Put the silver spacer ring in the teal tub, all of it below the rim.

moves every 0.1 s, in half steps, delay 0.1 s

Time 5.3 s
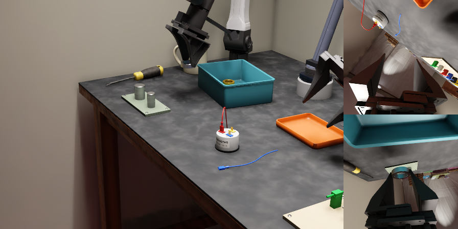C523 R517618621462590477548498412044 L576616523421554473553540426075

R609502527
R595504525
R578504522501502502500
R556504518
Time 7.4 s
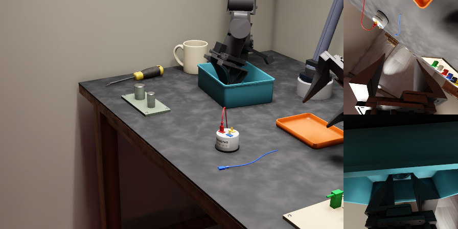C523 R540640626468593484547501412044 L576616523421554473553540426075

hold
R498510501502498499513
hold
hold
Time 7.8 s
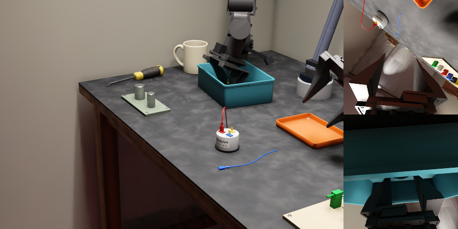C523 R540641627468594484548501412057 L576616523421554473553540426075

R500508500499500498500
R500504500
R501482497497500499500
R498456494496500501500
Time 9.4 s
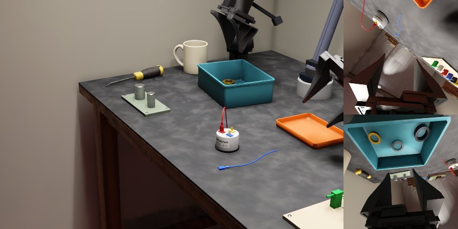C523 R543609628463591479548499412057 L576616523421554473553540426075

hold
hold
hold
hold
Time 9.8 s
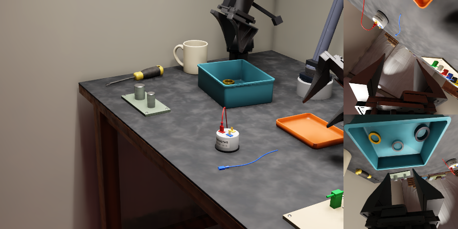C523 R543609628463591479548499412057 L576616523421554473553540426075

hold
hold
hold
hold
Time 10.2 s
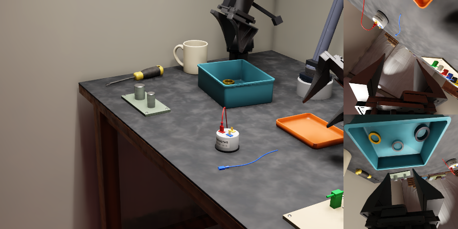C523 R543609628463591479548499412057 L576616523421554473553540426075

done
